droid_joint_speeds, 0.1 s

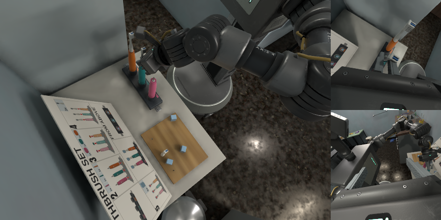R joints 94 43 -28 113 -65 53 -75, 351 -138 1288, -29 89 -35, 96 29 -5, 110. L joints 108 34 -104 104 -47 9 -79, 587 99 966, 24 -53 -81, -91 -42 1, 12. Torso joints 634. Base. Camera 754 426 1500, -27 -24 -93, -87 49 12

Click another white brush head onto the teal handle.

[0.00, 0.00, 0.00, 0.00, 0.00, 0.00, 0.00, 0.00, 0.00, 0.00, 0.00, 0.00, 0.00, 0.00, 0.00, 1.00, 0.000, 0.000, 0.000, 0.00]
